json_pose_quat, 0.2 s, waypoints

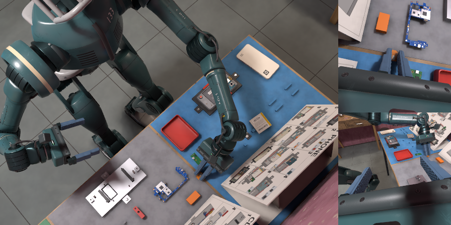R 287 -232 201, 35 88 -32, 94 -30 18, 110. L 588 -55 14, -4 -67 -74, -100 7 0, 14. Base. Camera 791 -321 1400, -29 24 -93, 73 68 -5
{"right": {"position": [0.287, -0.232, 0.201], "rotation": [0.280, -0.624, -0.522, -0.511], "gripper": 0.110}, "left": {"position": [0.588, -0.055, 0.014], "rotation": [0.263, 0.638, -0.681, 0.246], "gripper": 0.014}, "base": [0.000, 0.000, 0.000]}

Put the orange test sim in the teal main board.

{"right": {"position": [0.288, -0.232, 0.201]}, "left": {"position": [0.587, -0.055, 0.014], "rotation": [0.263, 0.639, -0.682, 0.241], "gripper": 0.012}}
